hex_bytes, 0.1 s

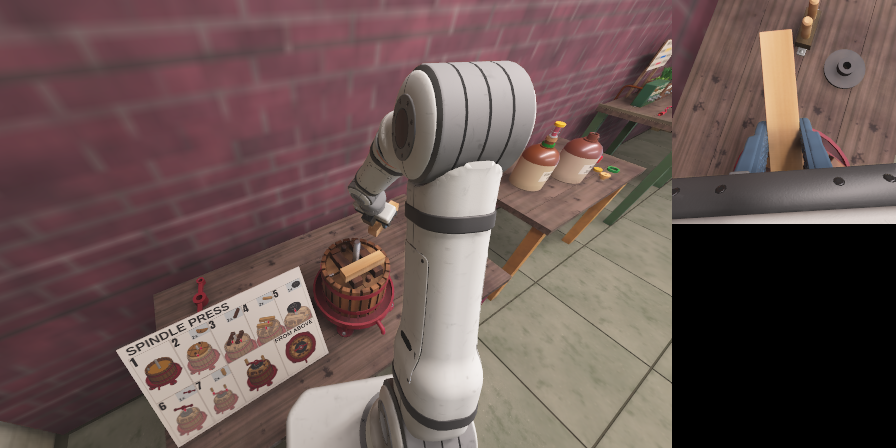R 136 548 588, 29 87 39, 80 1 -60, 30. Base. Camera 833, 0 69 73, 100 0 0

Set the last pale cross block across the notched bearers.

71276B7987C57D389AFFF800800800
